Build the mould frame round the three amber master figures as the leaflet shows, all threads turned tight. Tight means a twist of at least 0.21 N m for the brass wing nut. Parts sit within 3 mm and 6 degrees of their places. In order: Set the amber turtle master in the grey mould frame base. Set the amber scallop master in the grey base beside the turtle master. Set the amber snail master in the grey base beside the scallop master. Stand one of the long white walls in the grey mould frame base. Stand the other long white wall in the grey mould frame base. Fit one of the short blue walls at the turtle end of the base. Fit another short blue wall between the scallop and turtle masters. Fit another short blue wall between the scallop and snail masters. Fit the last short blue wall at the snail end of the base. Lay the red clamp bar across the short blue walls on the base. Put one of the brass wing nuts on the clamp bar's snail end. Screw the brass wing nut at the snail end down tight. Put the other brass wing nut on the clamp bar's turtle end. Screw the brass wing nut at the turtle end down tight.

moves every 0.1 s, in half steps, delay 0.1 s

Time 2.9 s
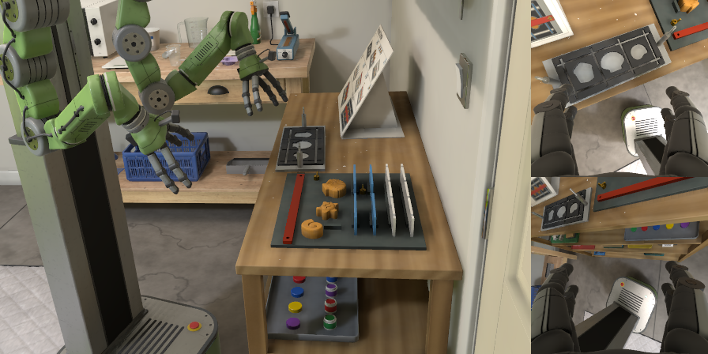C525 R441621553547580537502541409126t518426647i518574647m482574647r482426647e357606573 L491622653534589469449489415126t518574647i518426647m482426647r482574647e409609653

hold
R498500496502504501500 L498494499
R495500486503510502500 L498488499
R494498472506522505500 L500486500
R492498458509534507500 L499486502
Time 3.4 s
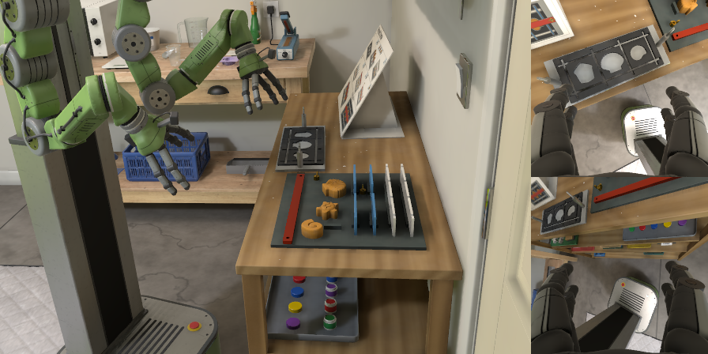C525 R440621551548580536497543410126t518426647i518574647m482574647r482426647e358606573 L491620653534589469449489415126t518574647i518426647m482426647r482574647e410609653

R484500445512546507500 L497490500
R477500434515554509500 L498496499
R473500431518560509500
R470500428521562509500
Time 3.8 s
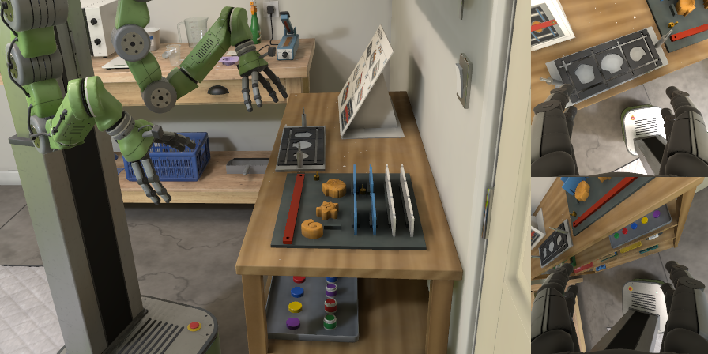C525 R437621538554580526463551422126t518426647i518574647m482574647r482426647e360606575 L491619653534589468449489415126t518574647i518426647m482426647r482574647e411608653

R463500431521562509500
R459500433519562508500
R457500438519560505500
R456500446519556505500
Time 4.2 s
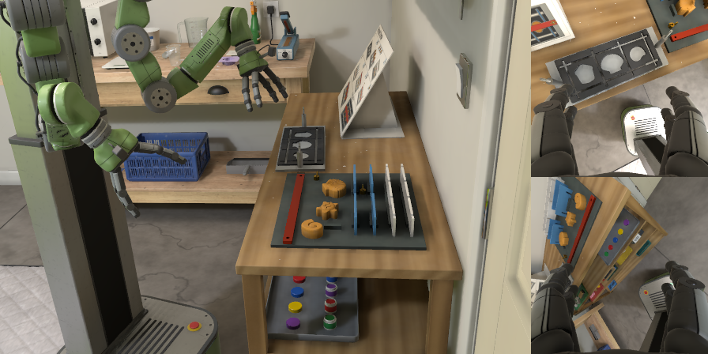C525 R429621522559580512431558457126t518426647i518574647m482574647r482426647e364606578 L491619653534589468449489415126t518574647i518426647m482426647r482574647e411608653

R462500455515548504500
R467500464512538501500
R474500475510528500500
R481498482507520501500
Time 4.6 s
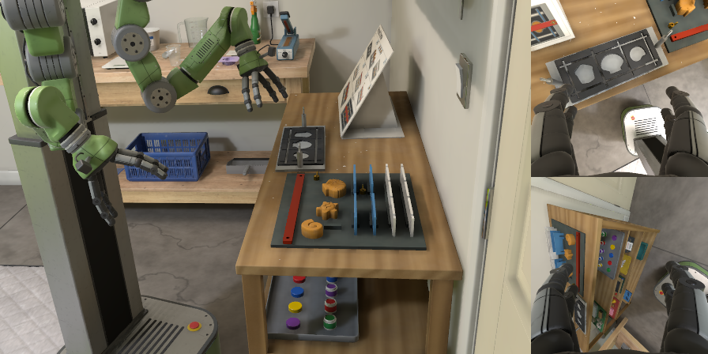C525 R421621513561580501421560490126t518426647i518574647m482574647r482426647e367606579 L491619653534589468449489415126t518574647i518426647m482426647r482574647e411608653

R489498489504514501500
R492500494502508501500
R495500496
hold
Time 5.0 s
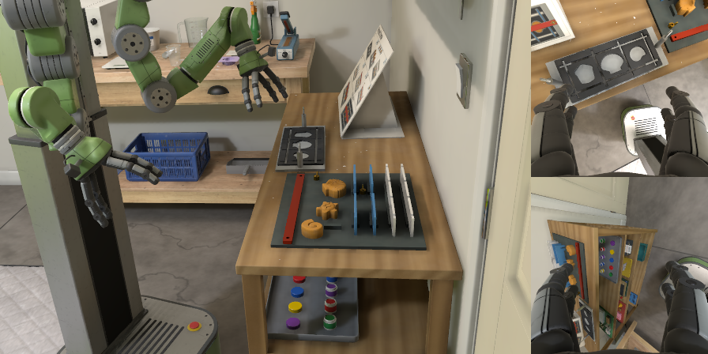C525 R419621510560580498420560499126t518426647i518574647m482574647r482426647e368606579 L491619653534589468449489415126t518574647i518426647m482426647r482574647e411608653

R499498502500500500500
R499500502
hold
hold
hold
L497498500
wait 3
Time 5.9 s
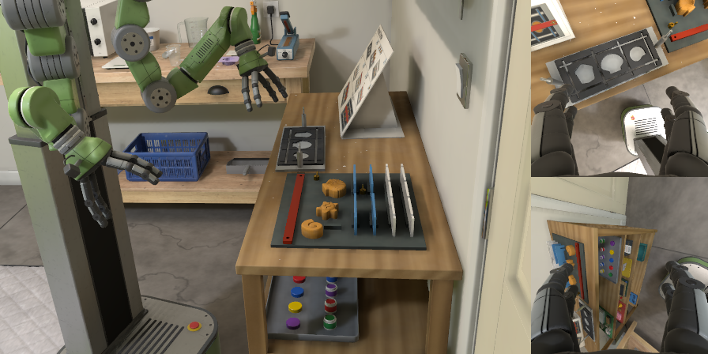C525 R419621510560580498420560499126t518426647i518574647m482574647r482426647e368606579 L491618653534589469449489415126t518574647i518426647m482426647r482574647e411608653

B505497500
B516491500
B530484500
B539479499
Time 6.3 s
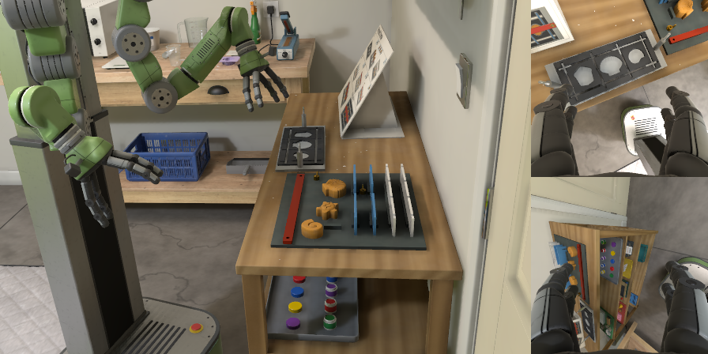C525 R420620508561580497420560498126t518426647i518574647m482574647r482426647e370606576 L493618651535588468449489415126t518574647i518426647m482426647r482574647e413608650

B541478499
B535481500
B522488500
hold
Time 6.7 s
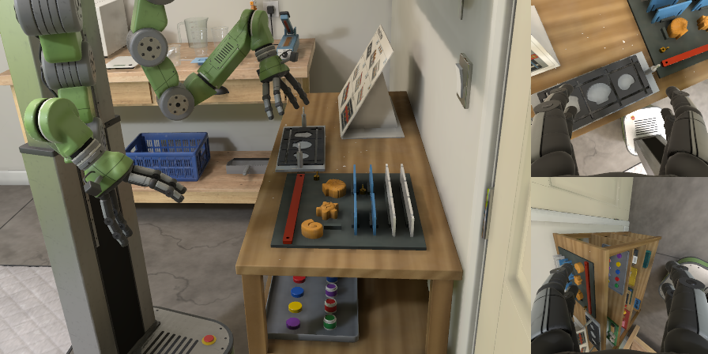C525 R435623490559580499420559499126t518426647i518574647m482574647r482426647e382606561 L507619633533589469449490415126t518574647i518426647m482426647r482574647e425608636

hold
hold
hold
hold
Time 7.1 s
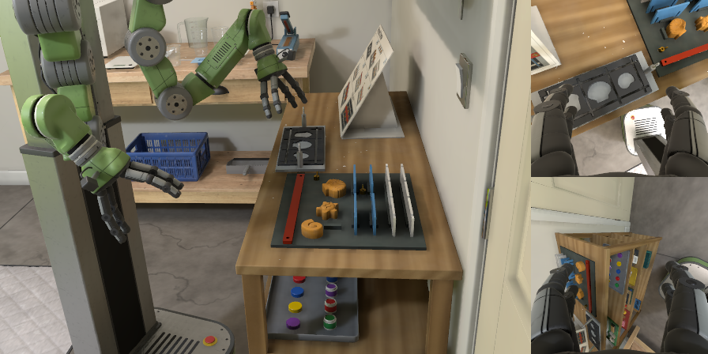C525 R432620493561580497420560499126t518426647i518574647m482574647r482426647e383606561 L504618636535588468449489415126t518574647i518426647m482426647r482574647e425608634

hold
hold
hold
L494498505
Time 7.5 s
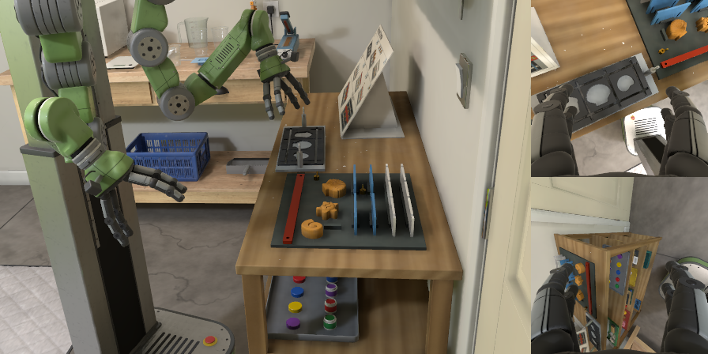C525 R434622491560580498420560499126t518426647i518574647m482574647r482426647e383606560 L507619633534589469449489415126t518574647i518426647m482426647r482574647e426608634

hold
L498496499t500495500i500505500m500505500r500495500
L504488485502502501500t500490500i500510500m500510500r500490500
L507482468508506503500t500488500i500512500m500512500r500488500
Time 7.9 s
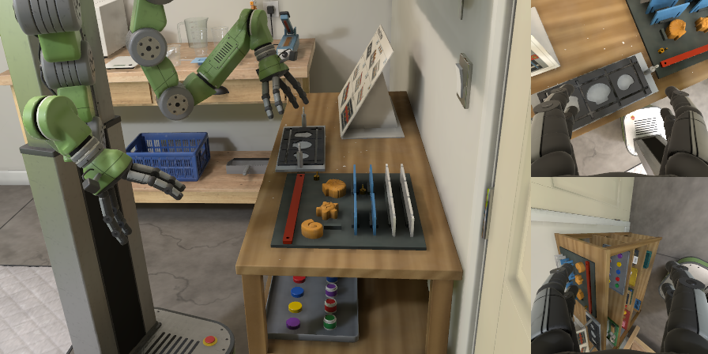C525 R433621492560580498420560499126t518426647i518574647m482574647r482426647e383606560 L506618634534589468449489415126t518571647i518429647m482429647r482571647e426608634

L512482446515516507500t500490500i500511500m500511500r500489500
L513484431524528508500t500493500i500511500m500511500r500489500
L514486427530542510500t500495500i500511500m500511500r500489500
L515488425533554513500t500495500i500511500m500511500r500489500
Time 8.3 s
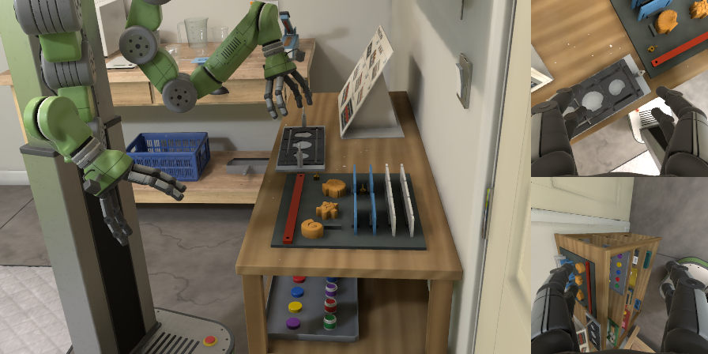C525 R434621491560580498420560499126t518426647i518574647m482574647r482426647e383606560 L508615621524594477436498423099t518559647i518443647m482443647r482557647e430603634

L515490425533564513500t500494500i500511500m500511500r500489500
L515492425530572513500t500493500i500511500m500511500r500489500
R500500500e500502500 L516494424525576514500t500492500i500511500m500511500r500489500e546422470
Re500504500 L516494424519578512500t500491500i500505500m500505500r500495500e544434466
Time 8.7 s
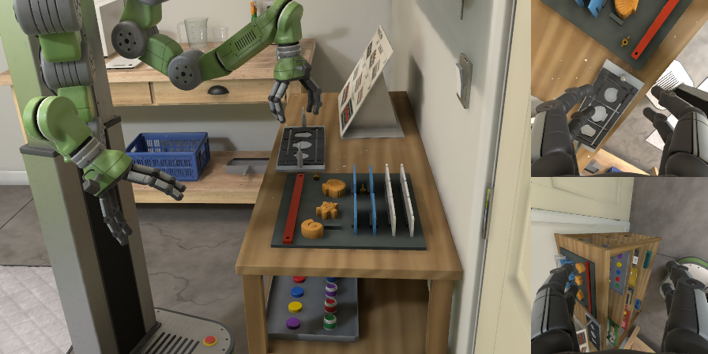C525 R433621491560580498420560499126t518426647i518574647m482574647r482426647e383606560 L511613605506600494407503464079t518551647i518456647m482456647r482544647e440586630

Re500504500 L513496424508580506500t500491500i500505500m500505500r500495500e539458467
L513498424502578501500t500491500i500504500m500504500r500496500
L513496424498580499500t500492500
L513498424498580499500t500495499i500512498m500512498r500488498
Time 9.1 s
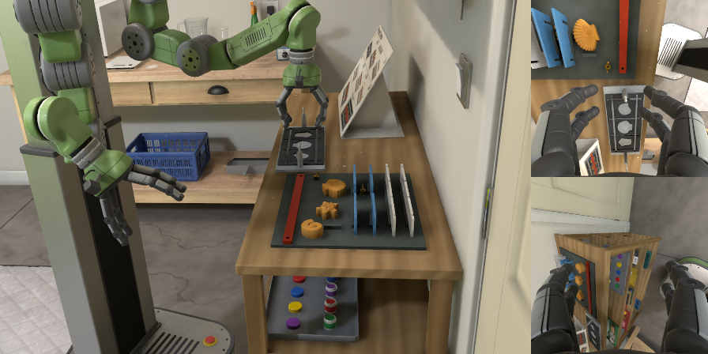C525 R434621491560580498420560499126t518426647i518574647m482574647r482426647e383607560 L514613588499600501403499523062t518540647i518462647m482462647r482538647e448575622

L515500425498580499500t500498500i500501500m500501500r500499500
L515500425498580499500t500494499i500508499m500508499r500492499
L513502424497580498500t500499500i500496501m500496501r500504501
L512504426492578494500
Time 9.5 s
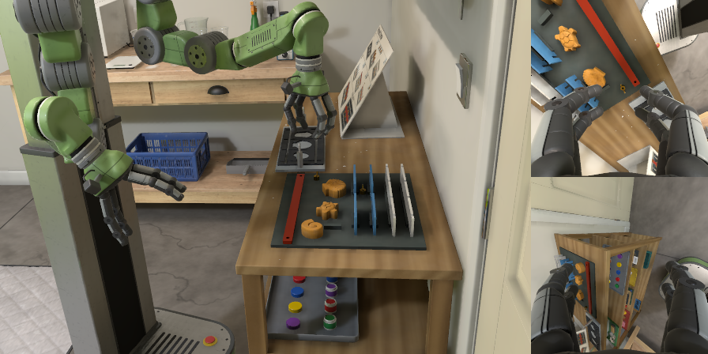C525 R434621491560580498420560499126t518426647i518574647m482574647r482426647e383607560 L517613572500600501434499575050t518534646i518469646m482469646r482531646e455572614

L512508429488576486500e506508476
L510510432487576477500
L509514433485576471500
L510518435485572468500
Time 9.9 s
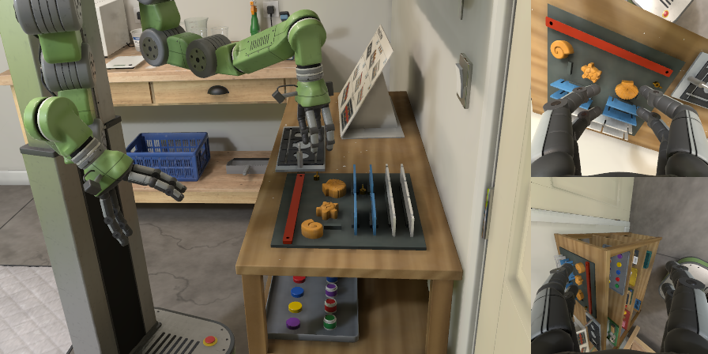C525 R434621491560580498420560499126t518426647i518574647m482574647r482426647e383607560 L520616555510599492488509599054t518535646i518465647m482465647r482535647e457573608

L510528435486562466500
L511536437486552466500
L508546451488536473500
L506550466492520481500
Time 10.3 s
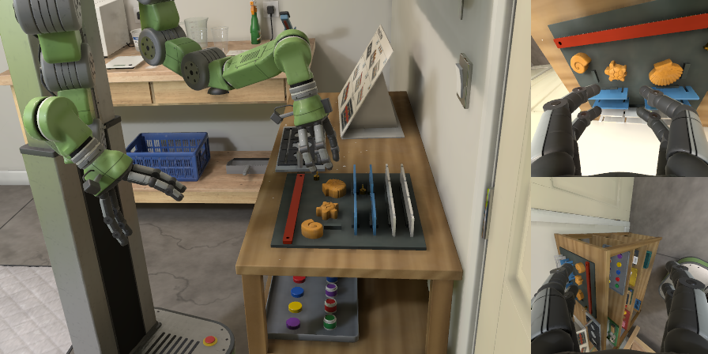C525 R434621491560580498420560499126t518426647i518574647m482574647r482426647e383607560 L523622540525594475535515593055t518535646i518465647m482465647r482535647e453581607

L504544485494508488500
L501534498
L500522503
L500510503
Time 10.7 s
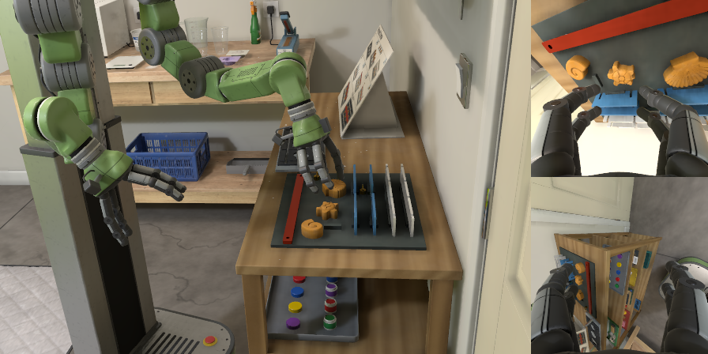C525 R434621491560580498420560499126t518426647i518574647m482574647r482426647e383607560 L523631537530591471541515590055t518535646i518465647m482465647r482535647e451586608

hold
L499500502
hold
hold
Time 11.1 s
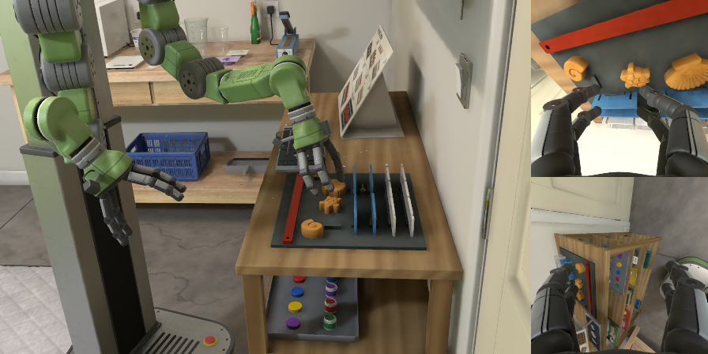C525 R434621491560580498420560499126t518426647i518574647m482574647r482426647e383607560 L524632537530591471541515590055t518535646i518465647m482465647r482535647e451587608

hold
L499500504
L500508503504502505500
L502518501511502511500
L504526501524500524500
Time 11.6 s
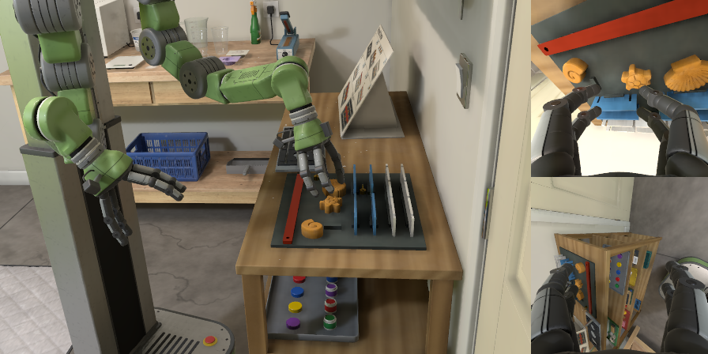C525 R433621491560580498420560499126t518426647i518574647m482574647r482426647e383607560 L524634537527592473541514590055t518535646i518465647m482465647r482535647e451586608

L506532502535500537500
L506532502533500536500
L503532502526500528500
L499526504516500515500
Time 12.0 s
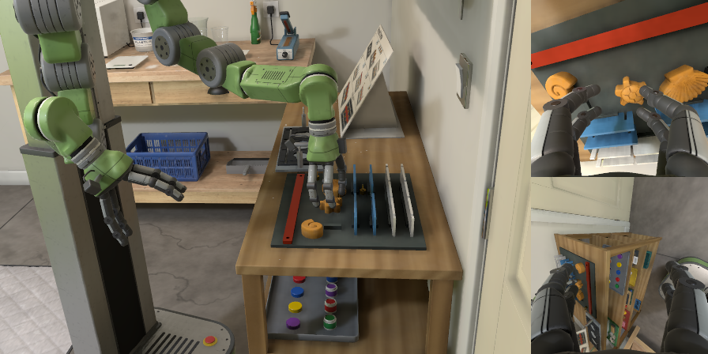C525 R434622491560580498420560499126t518426647i518574647m482574647r482426647e383607560 L524642537504600495539503592055t518535646i518465647m482465647r482535647e465576596

L498520506
L494522505r500501500
L494522505
Lr500502501
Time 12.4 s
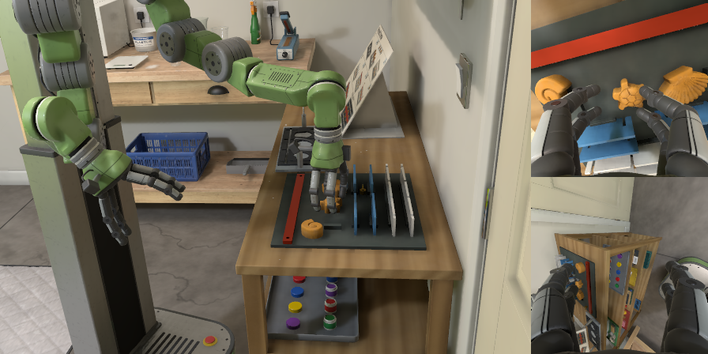C525 R433621491560580498420560499126t518426647i518574647m482574647r482426647e383607560 L525643538502600501539499592054t518535646i518465647m482465647r482535646e469572591

L495522504t500501501
Lr500502502
Lr500502502
Lt500503501i500497500m500497500r500505502
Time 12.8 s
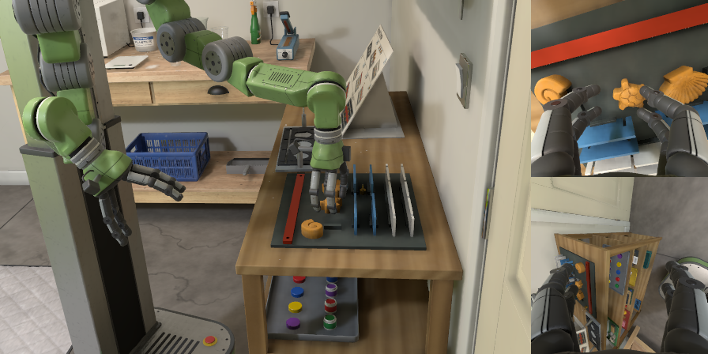C525 R433621491560580498420560499126t518426647i518574647m482574647r482426647e383607560 L525643537502600501539498592055t518536646i518465647m482465647r482535646e470572590

Lt500504501
L495518506r500506502
L495508506t500504501
L497492508r500506502
L497462508t500500499r500506502
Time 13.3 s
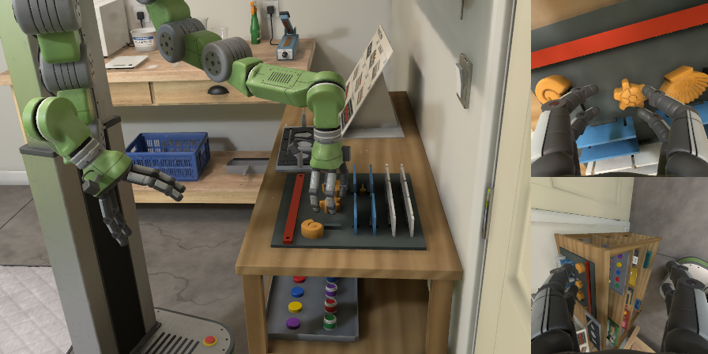C525 R433622491560580498420560499126t518426647i518574647m482574647r482426647e383607560 L525643537502600501539498592061t518539647i518462647m482462647r482537646e469572590

L499432504494500498500t500499499r500501500
L497442513483504487500t500498499r500498499
L498464526471506472500t500499500r500497499e442562569
Re499496502 L498486532469506465500e430578577
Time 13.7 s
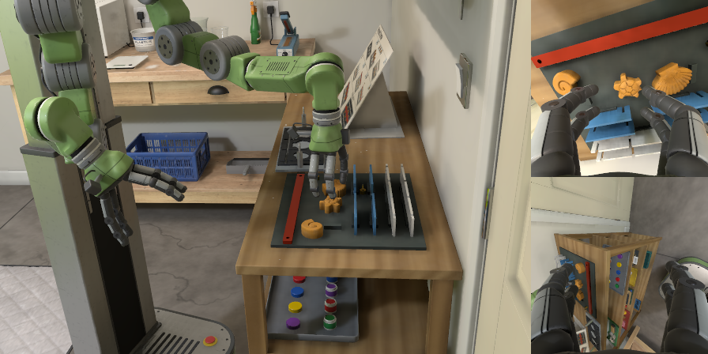C525 R434622491560580498420560499126t518426647i518574647m482574647r482426647e383607560 L525634538505600495540503591061t518539646i518462647m482462647r482541648e466573595

L500508526469506465500
L501522516475504473500r500499500
L499528507487502485500
L500522503493500492500
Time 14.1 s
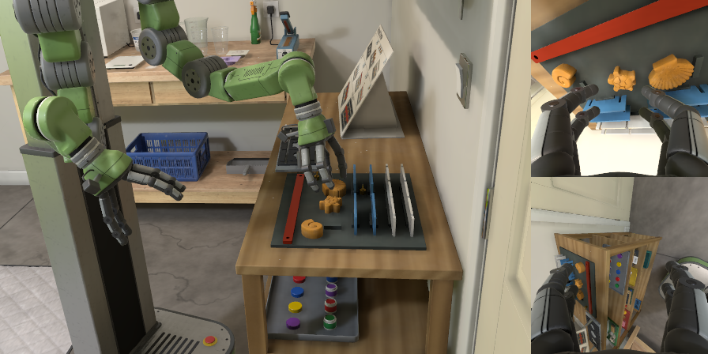C525 R433621491560580498420560499126t518426647i518574647m482574647r482426647e383606560 L525634543527593473546512588060t518539647i518462647m482462647r482539647e452587610

L500516500497500498500
L499508502
hold
hold
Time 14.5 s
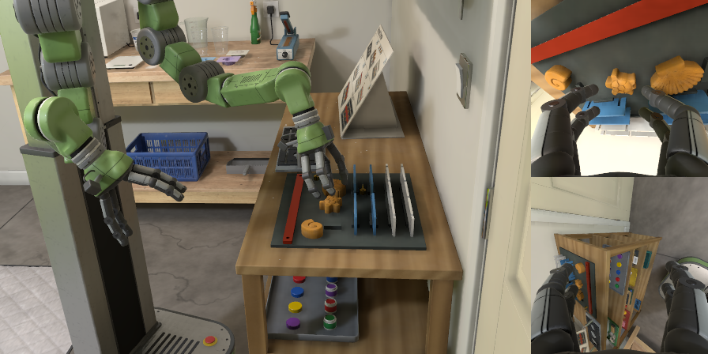C525 R434622491560580498420560499126t518426647i518574647m482574647r482426647e383606560 L526638543529591471546513588060t518539647i518462647m482462647r482539647e450590612

hold
hold
L500508497510500510500t500498500i500503500m500503500r500497500
L501514496520500520500t500492499i500511498m500511498r500489498
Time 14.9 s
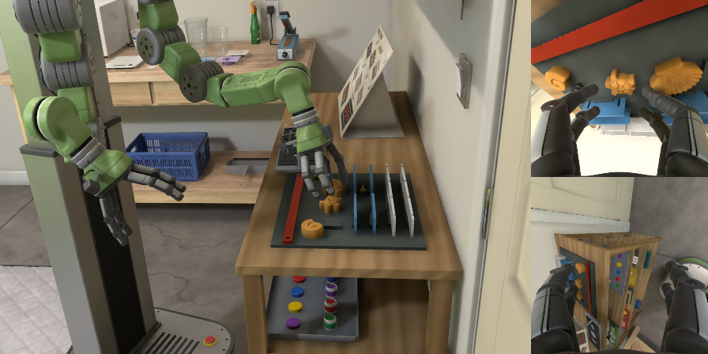C525 R434621491560580498420560499126t518426647i518574647m482574647r482426647e383606560 L526637543529591471546513588060t518539647i518462647m482462647r482539647e450590612

L503516492531502529500t500498500i500503500m500503500r500497500
L505518491537502537500i500499500m500499500
L502516491533502533500
L498520496520500520500t500501500r500502500
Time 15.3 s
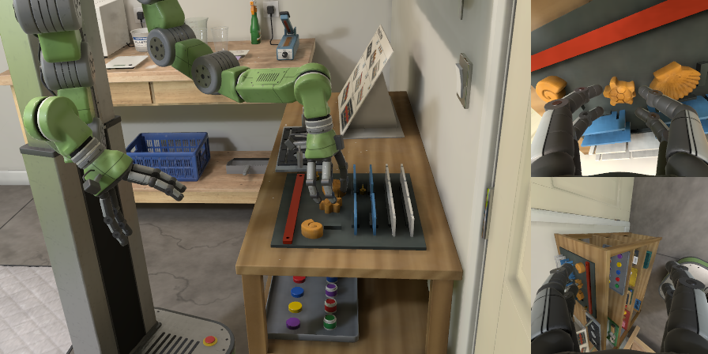C525 R434621491560580498420560499126t518426647i518574647m482574647r482426647e383606560 L526642542509599491545504589052t518535646i518467646m482467646r482534647e463580599

L496520502508500506500
L496514505
L498506503
hold
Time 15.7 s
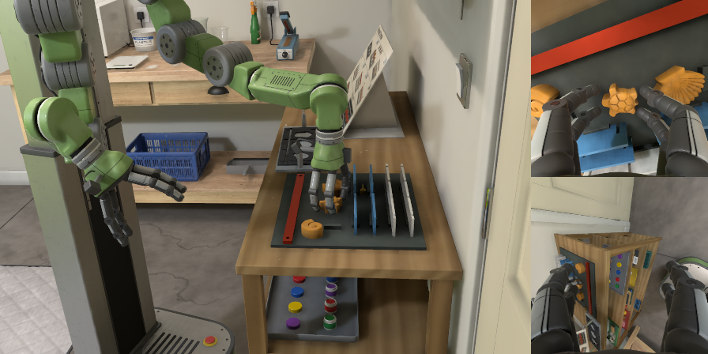C525 R434622491560580498420560499126t518426647i518574647m482574647r482426647e383606560 L525646542500600500546500589055t518536646i518465647m482464647r482535647e469575594

hold
hold
hold
Lt500497500i500503500m500503500r500497500
